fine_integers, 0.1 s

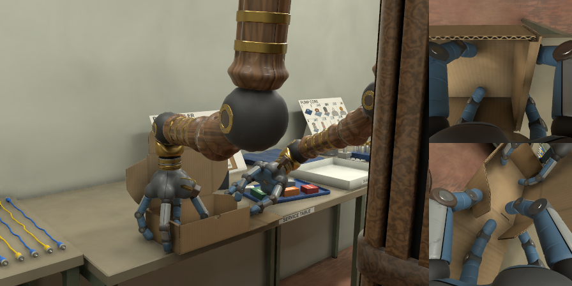R 508 -131 52, 3 89 -45, 100 -2 2, 100, tips 0 -55 183, 25 0 179, 0 65 183, -24 0 179. L 514 122 20, 0 -1 -100, -69 73 -1, 101, tips 0 61 179, 63 -2 179, -2 -60 179, -61 -1 179. Base. Camera -329 709 442, 74 -65 -17, -66 -75 0
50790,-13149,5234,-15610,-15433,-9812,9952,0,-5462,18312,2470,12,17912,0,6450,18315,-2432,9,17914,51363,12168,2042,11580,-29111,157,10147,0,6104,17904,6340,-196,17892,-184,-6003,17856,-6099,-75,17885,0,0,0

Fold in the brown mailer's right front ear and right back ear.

50846,-13144,5184,-15620,-15421,-9803,9190,0,-5570,18446,2545,12,17922,100,5650,18315,-2446,10,17912,51112,12350,549,11847,-29247,-572,8668,0,6010,17819,7840,-596,18192,-384,-5603,17956,-5970,-432,17824,-8,-2,-1
